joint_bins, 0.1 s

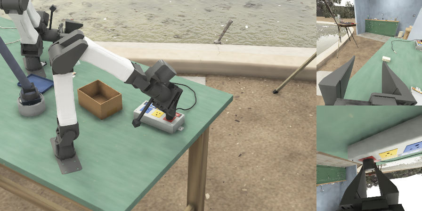R joints -4 1 128 9 72 -18, 446 -287 57, 66 26 -71, -36 93 0, 26. L joints -62 -26 178 -11 9 120, 276 334 119, 92 -37 -13, -39 -91 -16, 75. Camera -126 -1684 1166, 29 76 -58, 93 -36 0

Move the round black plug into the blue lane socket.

129 128 127 129 130 128 74 128 128 128 128 128 128 255
